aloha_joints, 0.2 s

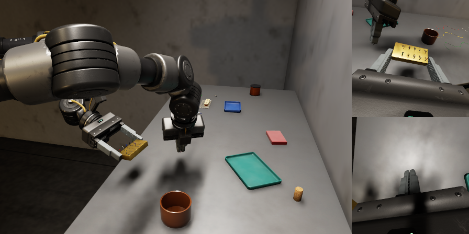R joints 107 33 -126 76 -43 30 -109, 657 -260 42, 13 39 -91, 95 -31 0, 1. L joints 94 -8 -118 100 -1 -47 -71, 499 -249 83, 52 -78 -35, -84 -54 -5, 80. Torso joints 656. Camera 333 -880 472, 40 81 -42, 89 -45 -1
[1.648, -0.135, -2.054, 1.751, -0.020, -0.817, -1.241, 0.73, 1.869, 0.580, -2.192, 1.333, -0.754, 0.519, -1.902, 0.01, 0.656]

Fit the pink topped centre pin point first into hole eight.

[1.649, -0.134, -2.055, 1.755, -0.013, -0.820, -1.246, 0.63, 1.925, 0.472, -2.205, 1.304, -1.074, 0.498, -1.797, 0.04, 0.655]
